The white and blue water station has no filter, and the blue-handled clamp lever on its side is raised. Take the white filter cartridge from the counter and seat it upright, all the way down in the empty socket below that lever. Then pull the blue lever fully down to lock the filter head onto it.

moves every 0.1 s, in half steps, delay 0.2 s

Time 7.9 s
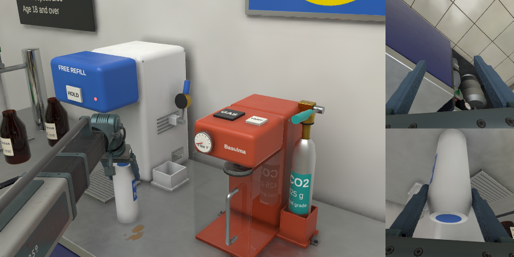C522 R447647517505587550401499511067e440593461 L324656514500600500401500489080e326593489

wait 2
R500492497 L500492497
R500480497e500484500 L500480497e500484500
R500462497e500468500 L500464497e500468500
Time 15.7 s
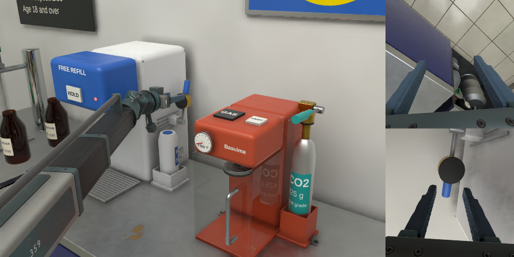C522 R488598577546511588411500546044e454590497 L324653514500600500401500489080e326590489

R538482563
R526494547
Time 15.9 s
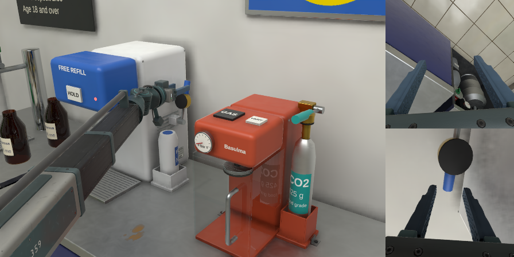C522 R492595583547507588412499547044e456590501 L324653514500600500401500489080e326590489

R515496527500500500500
R507496510
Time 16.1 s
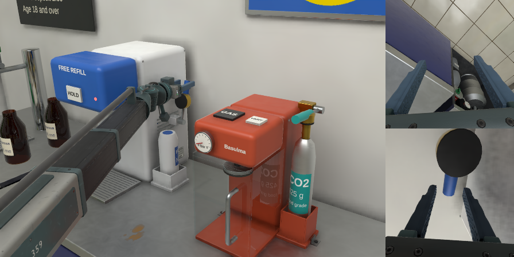C522 R496594590547505588412500547044e460590509 L324653514500600500401500489080e326590489

hold
hold
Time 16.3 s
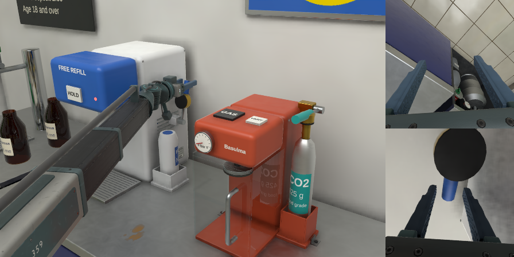C522 R497594593547506588412500547044e461590512 L324653514500600500401500489080e326590489

R499496496500500500500
hold
hold
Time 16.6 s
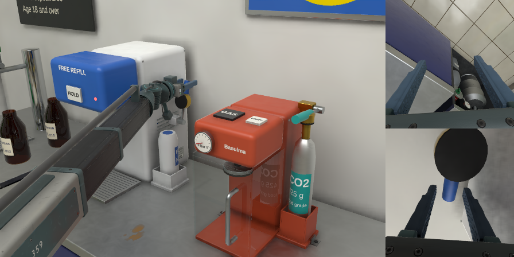C522 R497594593547506588412500547044e462590513 L324653514500600500401500489080e326590489

R499494499500500500460
R499494499500500500460
R500494497500500500460
hold
R500496497500500500460
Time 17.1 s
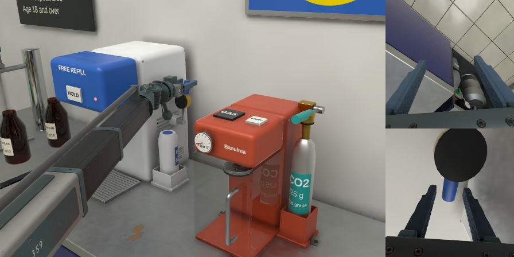C522 R497594593547506588412500547044e461590513 L324653514500600500401500489080e326590489

hold
hold
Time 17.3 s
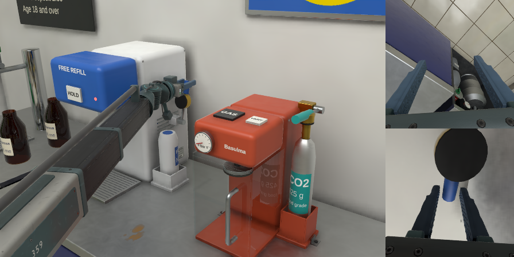C522 R497594592547506588412500547023e462590513 L324653514500600500401500489080e326590489

hold
R493494490
R482490476501500499500
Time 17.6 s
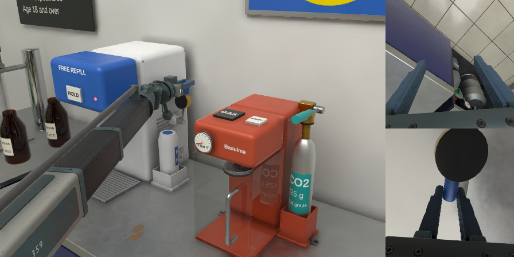C522 R497594592547506588412499547022e462590513 L324653514500600500401500489080e326590489

R468488458503502497500
R457490444501504499500
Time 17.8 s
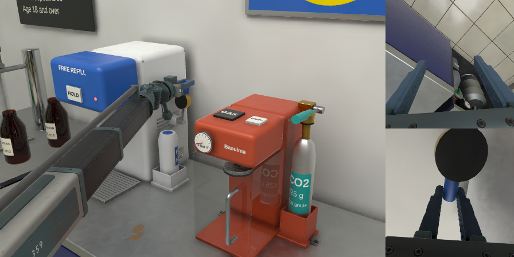C522 R497594592547505588412499548022e460590511 L324653514500600500401500489080e326590489

R452498438497504500500
R453506440496506501500
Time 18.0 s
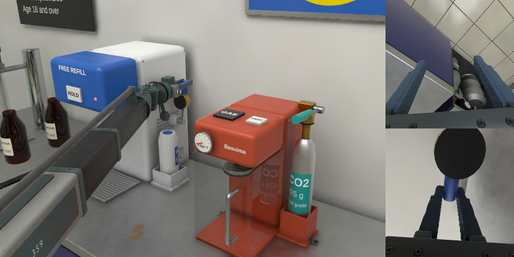C522 R494593588549504587413499549022e456590507 L324653514500600500401500489080e326590489

R457514444494510506500
R459520445491510508500
